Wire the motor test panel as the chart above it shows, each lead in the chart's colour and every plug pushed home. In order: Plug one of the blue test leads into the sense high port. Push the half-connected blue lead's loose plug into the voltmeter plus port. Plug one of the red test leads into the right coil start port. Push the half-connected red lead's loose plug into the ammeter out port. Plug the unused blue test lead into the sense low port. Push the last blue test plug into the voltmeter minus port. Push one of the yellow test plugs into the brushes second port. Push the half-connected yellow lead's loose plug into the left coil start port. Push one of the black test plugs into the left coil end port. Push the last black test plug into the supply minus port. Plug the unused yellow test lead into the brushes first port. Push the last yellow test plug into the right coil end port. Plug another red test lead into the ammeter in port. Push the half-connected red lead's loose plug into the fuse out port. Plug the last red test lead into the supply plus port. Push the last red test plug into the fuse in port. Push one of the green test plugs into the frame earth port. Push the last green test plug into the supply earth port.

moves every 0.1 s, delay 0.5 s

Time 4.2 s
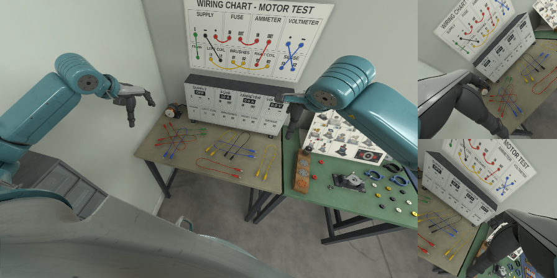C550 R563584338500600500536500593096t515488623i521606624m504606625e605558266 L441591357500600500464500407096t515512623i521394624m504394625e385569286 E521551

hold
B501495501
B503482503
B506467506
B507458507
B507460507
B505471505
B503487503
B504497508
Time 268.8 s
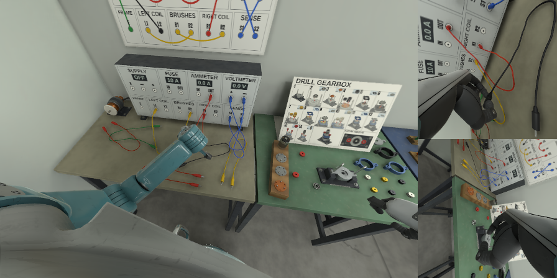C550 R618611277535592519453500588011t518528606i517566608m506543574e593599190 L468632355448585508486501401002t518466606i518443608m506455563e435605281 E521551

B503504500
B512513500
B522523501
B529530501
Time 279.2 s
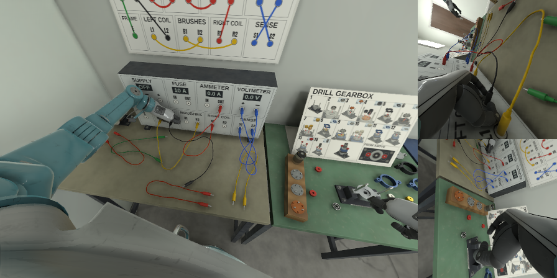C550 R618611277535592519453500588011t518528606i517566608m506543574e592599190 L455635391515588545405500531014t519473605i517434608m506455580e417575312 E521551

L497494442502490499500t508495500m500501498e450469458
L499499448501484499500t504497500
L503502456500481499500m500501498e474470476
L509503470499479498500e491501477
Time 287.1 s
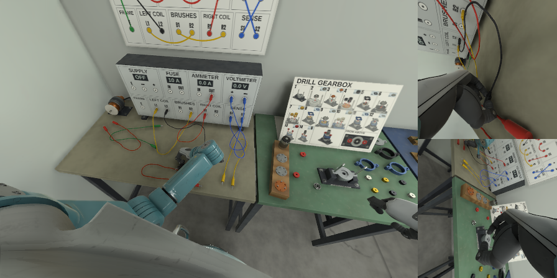C550 R618611277535592519453500588011t518528606i517566608m506543574e592599190 L469652337456585472554500416002t517466606i518441607m506457574e457608274 E521551

L500497499t502490495m500500497
L501490499i502510495m500500497
L502482501t501493496i501507497m500500497
L503476503t500496498i500504498m500500497
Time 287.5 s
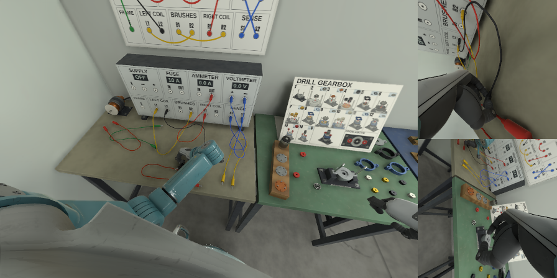C550 R618611277535592519453500588011t518528606i517566608m506543574e592599190 L469652337456585472554500416001t517465606i518442607m506457572e457608274 E521551

L504474503m500500497
L504478503m500500497
L504484502m500499498
L502492501
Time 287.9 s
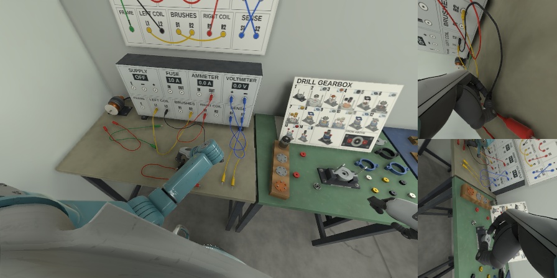C550 R618611277535592519453500588011t518528606i517566608m506543574e592599190 L470649336456585471554500416001t518465606i519442607m506457568e457607274 E521551

hold
Lm500499499
L500500500
L499499500
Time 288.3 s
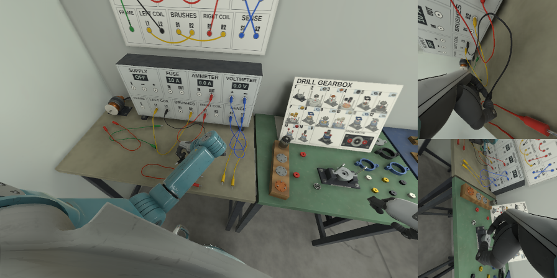C550 R618611277535592519453500588011t518528606i517566608m506543574e592599190 L471639337456585471554500416001t518466606i518442607m506457564e458606276 E521551

L495495500500503500500
L489489500500507500500
L480480500500512500500
L472472500500517499500
L467467499500520499500t500495498i501505498
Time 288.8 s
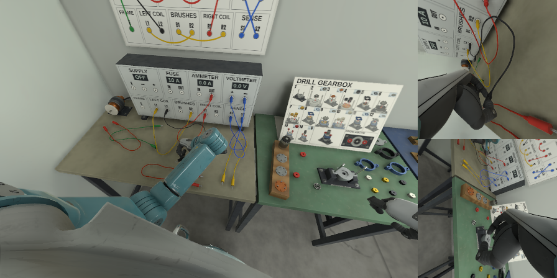C550 R618611277535592519453500588011t518528606i517566608m506543574e592599190 L471638337455585471554500416002t518466606i518442607m506455563e458606276 E521551

L466466499500521500500t500494497i501506497
L467466499500520500500t501492496i502507496e468501489
L469468500500519500500t501491496i502508496e482502483
L476476500500515500500t501490495i501509495e489502486
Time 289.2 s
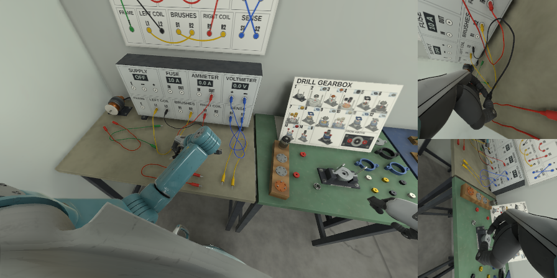C550 R618611277535592519453500588011t518528606i517566608m506543574e592599190 L463630338452585479539500408002t518466606i518442607m506455563e448608274 E521551

L484485499500509501500i501510495e494501492
L492493500500504501500t501490494e498501496
Lt501491495i502509495
Lt501494497i501505497
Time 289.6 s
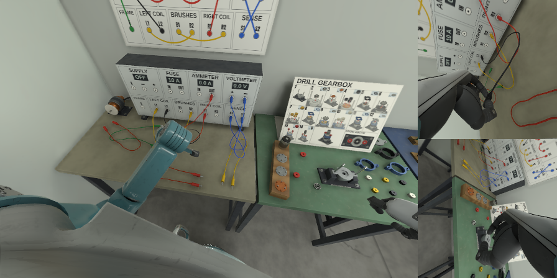C550 R618611277535592519453500588011t518528606i517566608m506543574e592599190 L449616338449586495510500401002t518465606i519442608m506455563e435609269 E521551

L500500500t501496498i501504498
B500501499
B501505491
L500500500 B503512477
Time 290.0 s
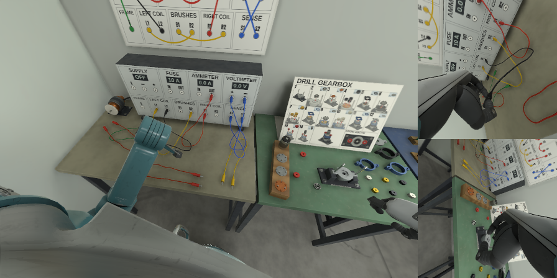C550 R618611277535592519453500588011t518528606i517566608m506543574e592599190 L445612338448585499501500400002t518465606i519442608m506455563e433609267 E521551

B505519461
B507526448
B508531439
B508534433
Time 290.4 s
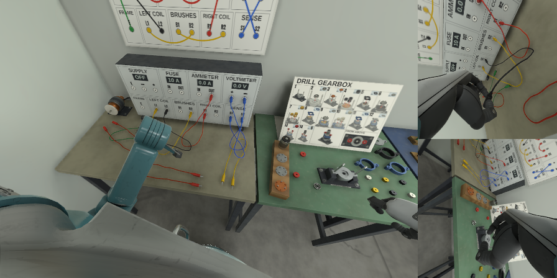C550 R618611277535592519453500588011t518528606i517566608m506543574e592599190 L445611338448585499501500400002t518466606i519442608m506455563e433609267 E521551

B509534432
B509533435
B508529443
B506523454
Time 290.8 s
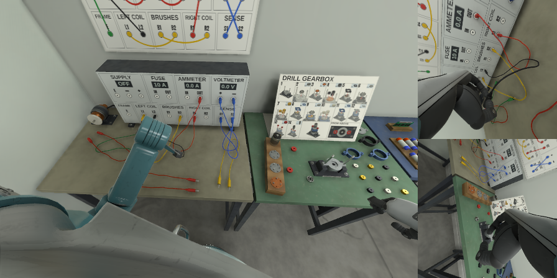C550 R618611277535592519453500588011t518528606i517566608m506543574e592599190 L445611338448585499501500400002t518466606i519442608m506455563e433609267 E521551

B504516467
B502508483
hold
hold
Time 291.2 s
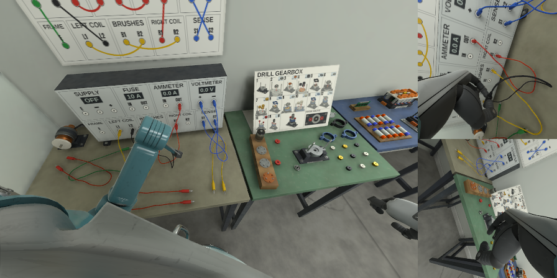C550 R618611276535592519453500588011t518528606i517566608m506543574e593599190 L445612338448585499502500400002t518466606i519442608m506455563e433609267 E521551

hold
hold
hold
hold
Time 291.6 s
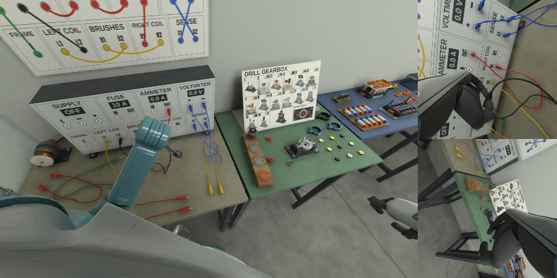C550 R618611276535592519453500588011t518528606i517566608m506543574e593599190 L445612338448585499501500400002t518466606i519442608m506455563e433609267 E521551

hold
E510497
E533492
E559485
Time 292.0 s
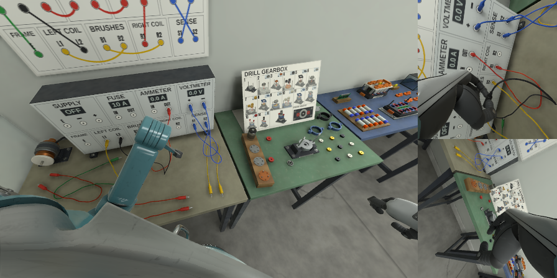C550 R618611277535592519453500588011t518528606i517566608m506543574e592599190 L445612338448585499501500400002t518466606i519442608m506455563e433609267 E521551

E572482
E562485
hold
hold
hold
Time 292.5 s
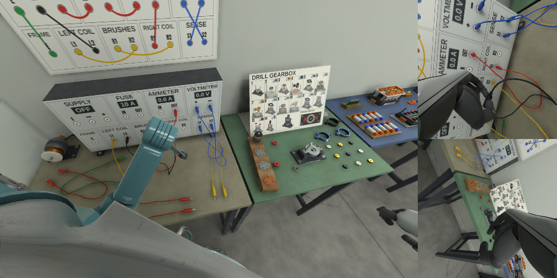C549 R622611263537592515463500593011t518528606i517566608m506543574e587600179 L457612343448585505490500400002t518466606i519442608m506455563e438610274 E528549

hold
hold
hold
hold
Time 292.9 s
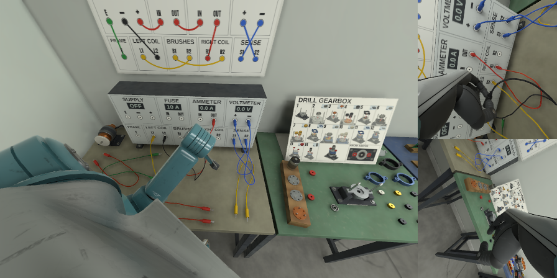C546 R626612236539592507483500599011t518528606i517566608m506543574e575601162 L482613349450585516470500405002t518466606i519442608m506455563e448611286 E540546

L493499502500504500500
L485499505500510500500
L473498509500517500500
L463497512499524499500
L457495513499528499500t500494497i500506497
L455495513500530499500i501507496
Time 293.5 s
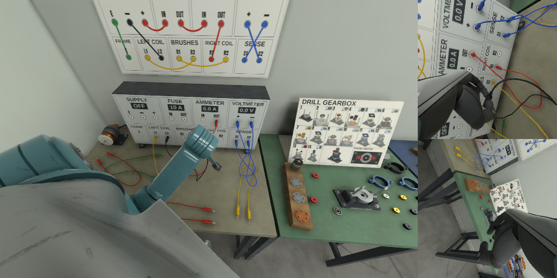C546 R626613235539592506484500599011t518528606i517566608m506543574e574601161 L482613350451585517467500406002t518466606i519442608m506455563e447610286 E540546

L455495513500530499500t500492496
L455495514499530499500t501491495i502508495e444460483
L455494515499530499500t501490495i501509495e454460488
L455494515499530499500i501510494e463461494
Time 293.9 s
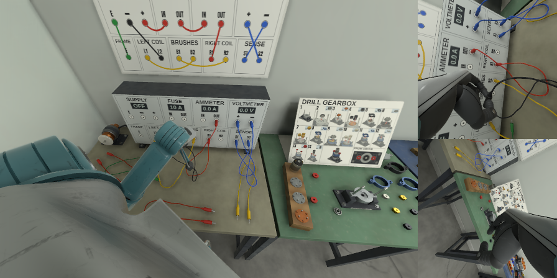C546 R626612235539592507484500599011t518528606i517566608m506543574e574601161 L468612355459586531439499421002t518466606i519442608m506455563e425605282 E540546

L455494515500530499500e473466502
L456494515500529499500e483474510
L463495517500525500500
L473497520500520500500
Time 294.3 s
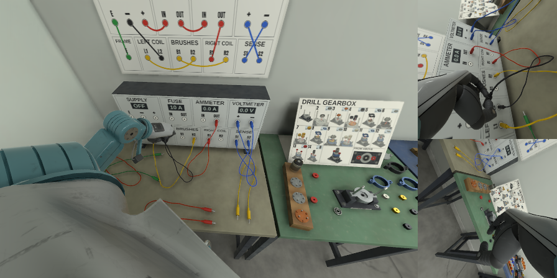C546 R626612235539592507484500599011t518528606i517566608m506543574e574601161 L449610361477587544411499455002t518465606i519442608m506455563e400589275 E540546

L485499523500513500500
L494500525500506500500t501491495i502508495
L499501520t501494497i501505497
L500501513t501496498i501504498
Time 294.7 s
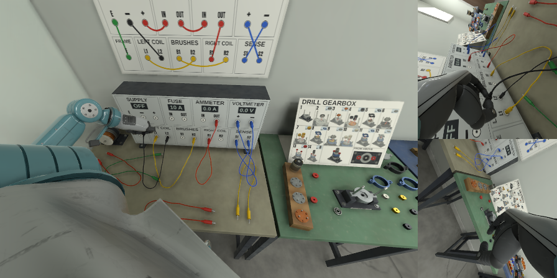C546 R626613235539592507484500599011t518528606i517566608m506543574e574601161 L432608368497587549400500494002t518465606i518442608m506455563e392577279 E540546

L500501506
hold
hold
hold
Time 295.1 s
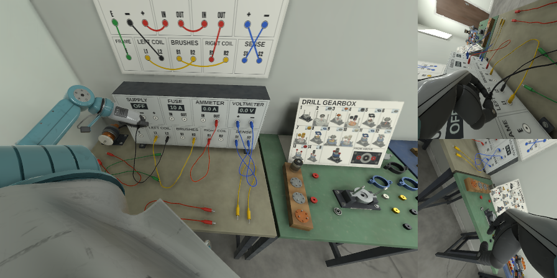C546 R626613235539592506484500599011t518528606i517566608m506543574e574601161 L428608377504587549400501507002t518465606i519442608m506455563e392574290 E540546

hold
hold
hold
hold
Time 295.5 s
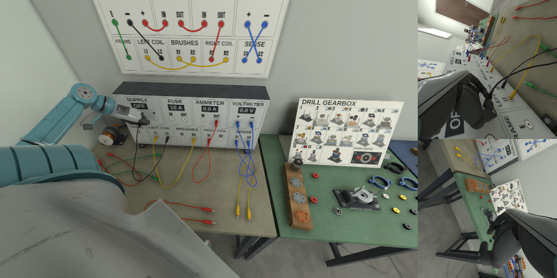C546 R626613235539592506484500599011t518528606i517566608m506543574e574601161 L428608379503587549400500507002t518466606i519442608m506455563e393574291 E540546

hold
hold
hold
hold
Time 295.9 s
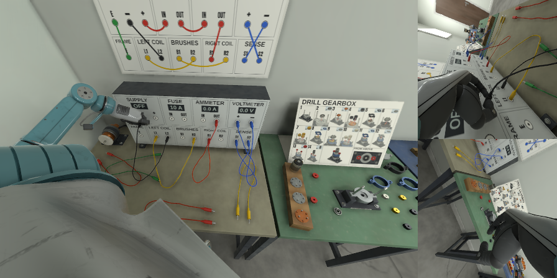C546 R626613235539592506484500599011t518528606i517566608m506543574e574601161 L428608379503587549400500506002t518466606i519442608m506455563e393574291 E540546

hold
L501500501499501500500
L501500503498503500500
L500499504498504501500
L500499504498504501500
L500500504498503500500
L500500505
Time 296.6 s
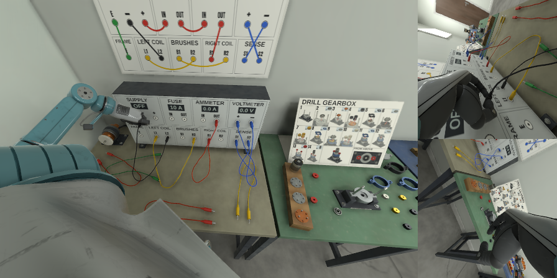C546 R626613235539592506484500599011t518528606i517566608m506543574e574601161 L428608379503587549400500507002t518466606i519442608m506455563e393573292 E540546

L500500506
L501500506
L501500505
Lt499494497i501505497
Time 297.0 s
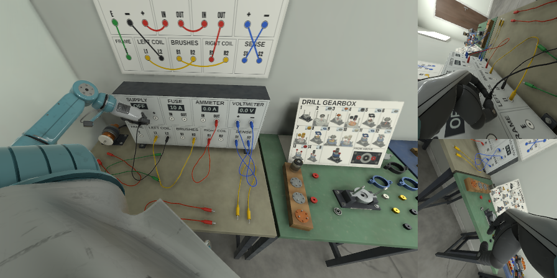C546 R626613235539592506484500599011t518528606i517566608m506543574e574601161 L428608380505588546401500512002t518466606i519442608m506455563e393571296 E540546

Lt499493497i501506497
Lt499492496i501507496
Lt499491496i501508496
L500499502t500488494i502511494m500500501
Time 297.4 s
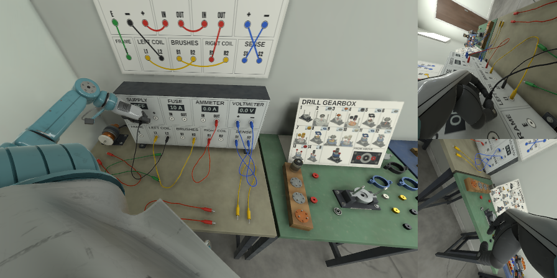C546 R626613235539592507484500599011t518528606i517566608m506543574e574601161 L428608383506589546401500513002t519466606i519442607m506455563e394570298 E540546

L500499504500501500500t501480487i504518488
L500499507500502500500t502475482i505522483
L500499508500503500500i505523483
L500499508500503500500t501474482m500500499
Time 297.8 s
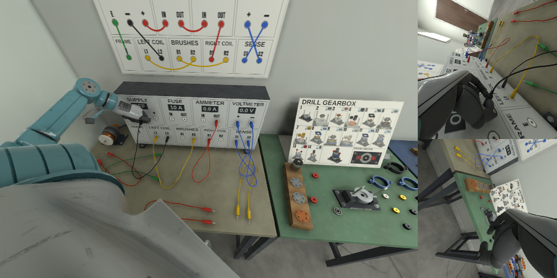C546 R626613235539592507484500599011t518528606i517566608m506543574e574601161 L428608383506589546401500513002t519466606i519442607m506455563e394570298 E540546

L500499509501503500500t501474481
L499499511501503500500
L500500512501502500500
L500499512501502500500
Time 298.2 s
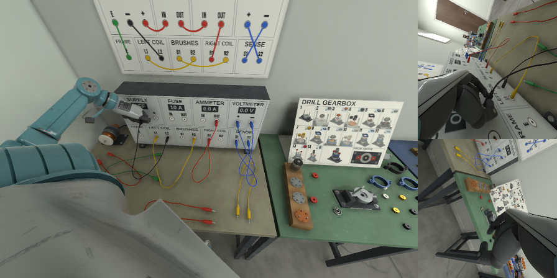C546 R626613235539592507484500599011t518528606i517566608m506543574e574601162 L428608384507589545401500515002t520465607i519443607m506455563e394569300 E540546

L500499512501503500500
L500499513
L500499511500501500500
hold
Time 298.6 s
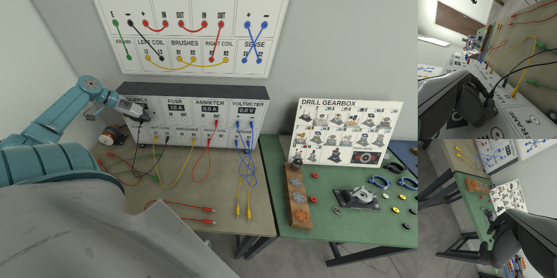C546 R626613235539592507484500599011t518528606i517566608m506543574e574601162 L428608386509589545402500520000t523464607i519442607m506455563e395568304 E540546

hold
hold
hold
L500502502500500500500
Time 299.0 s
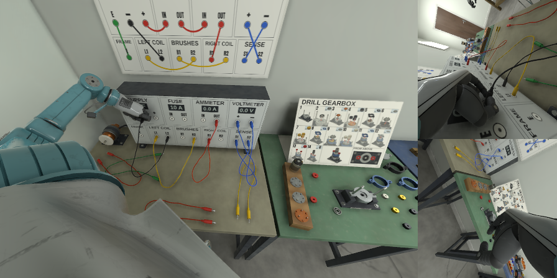C545 R626613235539592507484500599011t518528606i517566608m506543574e574601162 L428608388511589544403500524000t524462605i519442608m506455563e396567307 E540546

hold
hold
hold
L500500501500500500500
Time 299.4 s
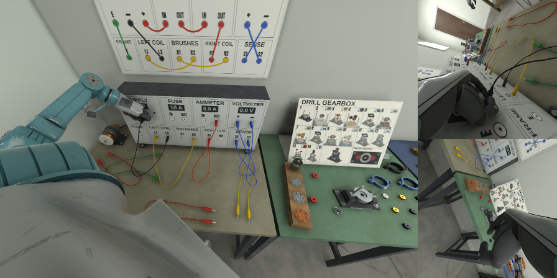C545 R626613235539592507484500599011t518528606i517566608m506543574e574601162 L428608388511589544403500524000t525462605i519442608m506455563e396566307 E540546

hold
hold
hold
L500500500
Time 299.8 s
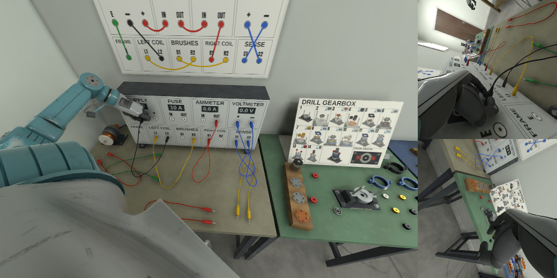C546 R626613235539592507484500599011t518528606i517566608m506543574e574601162 L428608387511589544403500525000t524462606i518442608m506455563e396567306 E540546

hold
hold
hold
hold
L500500503t498487492i503513492
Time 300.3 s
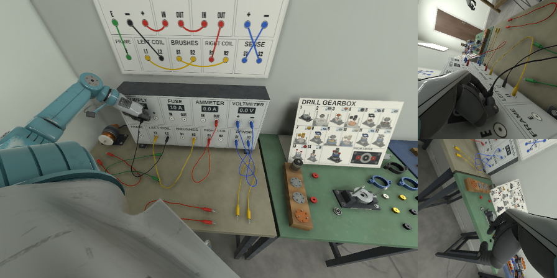C546 R626613235539592506484500599011t518528606i517566608m506543574e574601161 L428608387511589544403500525000t524462606i518442608m506455563e396567306 E540546

L500499507501499500500t501500500i500501500
L500499509502498500500t500501500i500499500
Lt499502500i500499500
L500501505t499502500i500498500
Lt499503500i499498500
Lt497508502i499493500m500501505
Lt495510502i499494499
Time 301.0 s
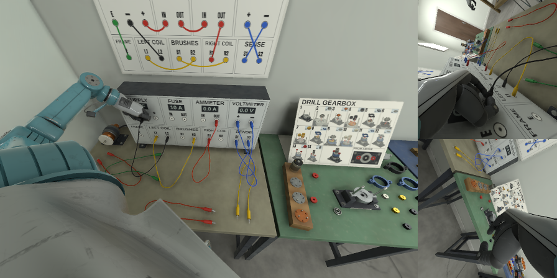C546 R626613235539592507484500599011t518528606i517566608m506543574e574601162 L428607388511589544403500524000t525463606i518441608m506455563e396566307 E540546

Lt494509502i500497500m501501510
Lt492507500m501500510
Lt490506500
Lt489504500m499499508
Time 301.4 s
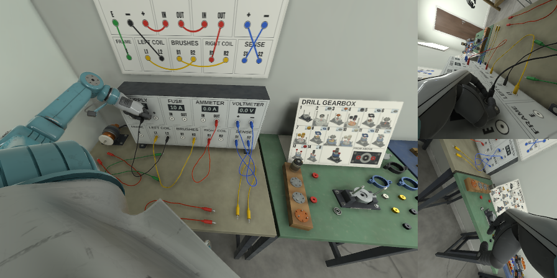C546 R626613235539592507484500599011t518528606i517566608m506543574e574601162 L428607389511589545403500524004t524466606i518439608m506455563e396566307 E540546

L500500507t489504500m499498508
L500499507t489504500
L500497506t489504500
L500495503t489504501
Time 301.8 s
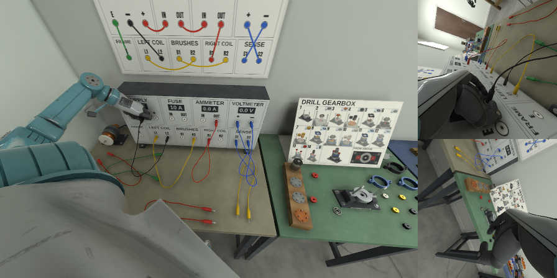C545 R626613235539592507484500599011t518528606i517566608m506543574e574601162 L428607388511589545403500523012t523472606i518434608m507457572e396567306 E540546

L499492494501502500500t489504501
L498487480502502500500t489504500m499499501
L499484463503502499500t492502499m500500497
L500485449505503499500t502499500m500500496
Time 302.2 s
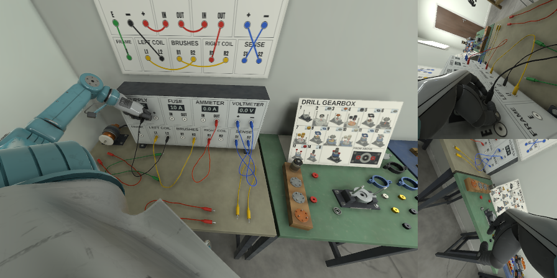C545 R626613235539592507484500599011t518528606i517566608m506543574e574601162 L428607388510589545402500522012t520472605i518434608m506456577e396567306 E540546

L503491442505508499500t507497500
L509500441503515499500t508497501m500501498e496513456
L516508441501521499500e498508463
L521515442500526500500m500501498
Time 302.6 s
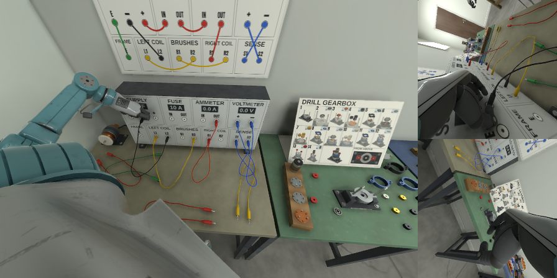C546 R626613235539592506484500599011t518528606i517566608m506543574e574601161 L427603381511587547403500523016t510475606i518434608m506455580e393571296 E540546

L524518442500529500500
L524519441500530500500
L524519442499529500500
L523518445499528500500
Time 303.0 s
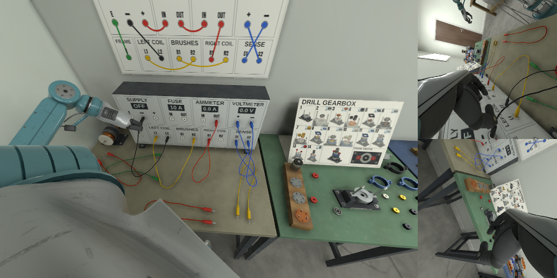C546 R626613235539592506484500599011t518528606i517566608m506543574e574601161 L430601358519584550407499537013t516473606i518434608m506455576e392577277 E540546

L519515454499524500500
L513511467499517500500
L508506481499510500500
L504503492
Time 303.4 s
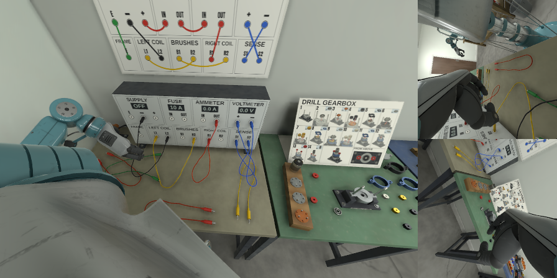C546 R626613235539592506484500599011t518528606i517566608m506543574e574601161 L441608333537584540429498571012t517472607i518434608m506456574e393580266 E540546

L501501498
hold
hold
B501500497
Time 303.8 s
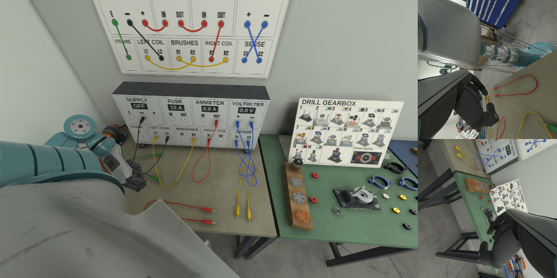C546 R626613235539592506484500599011t518528606i517566608m506543574e574601161 L448614315547584526453498588012t517472607i518434608m506456574e393580261 E540546

B502500489
B503499478
B505498467
B506498456
B508498446
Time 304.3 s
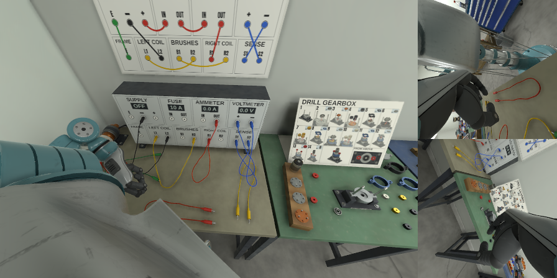C546 R626613235539592506484500599011t518528606i517566608m506543574e574601161 L449614314547584525455499589012t517472607i518434608m506456574e394580262 E540546

B509498439
B510497433
B511496428
B511496425
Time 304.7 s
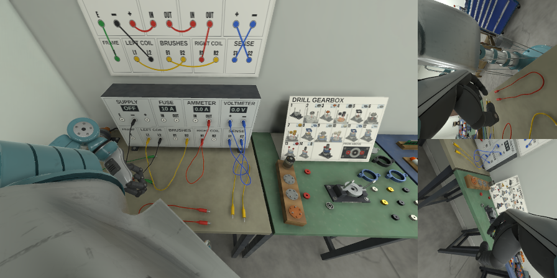C546 R626613235539592507484500599011t518528606i517566608m506543574e573601160 L449614314547584525455499589012t517472607i518434608m506456574e395580264 E540546

B511497424
B511497424
B511497427
B510497431
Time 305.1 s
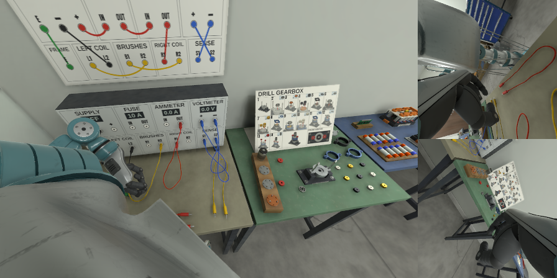C546 R626613235539592507484500599011t518528606i517566608m506543574e573601159 L449614314547585525455499589012t517472607i518434608m506456574e395580265 E540546

B509497437
B508497445
B507498454
B505499464
